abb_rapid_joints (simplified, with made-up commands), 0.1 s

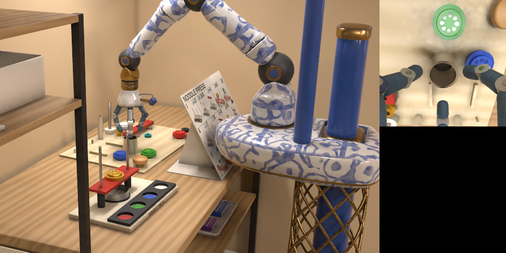R joints -4 44 -3 95 3 40 -57, 557 20 93, 0 0 -100, 55 84 0, 62, tips 0 -39 147, 34 20 147, -34 20 146. Torso joints 593. Base. Camera -262 1713 725, 32 -90 -31, -94 -34 3
MoveAbsJ [-4.1,44.5,-2.6,95.3,2.8,40.4,-56.6], v10, fine, tool0;
g_MoveTo 62.4;
Set_thumb [0.0,-39.3,146.8];
Set_index [33.9,19.9,146.7];
Set_middle [-33.7,19.5,146.5];
Set_torso [592.6];
Set_base [0.0,0.0,0.0];

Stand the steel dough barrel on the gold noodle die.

MoveAbsJ [-4.1,45.0,-2.6,95.3,2.7,39.9,-56.5], v20, fine, tool0;
g_MoveTo 62.6;
Set_thumb [0.0,-39.6,146.9];
Set_index [34.6,19.3,146.8];
Set_middle [-34.1,19.6,146.5];
Set_base [-0.1,0.1,0.0];
